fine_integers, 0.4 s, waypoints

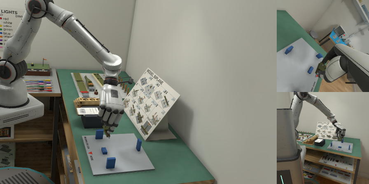R 235 -531 135, -16 9 -98, -46 -89 0, 12, tips 22 42 176, 22 86 179, 9 64 90, -14 61 80, -31 59 73. Base. Camera -599 -1291 793, 74 56 -38, 64 -75 16
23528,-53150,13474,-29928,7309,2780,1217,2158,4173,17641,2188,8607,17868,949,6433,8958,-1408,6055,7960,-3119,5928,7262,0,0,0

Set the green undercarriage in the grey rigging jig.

22913,-53830,8831,-30039,7737,2788,0,2248,5333,17377,2331,7527,17575,941,6431,8942,-1425,6087,7911,-3063,5925,7270,-1,3,3
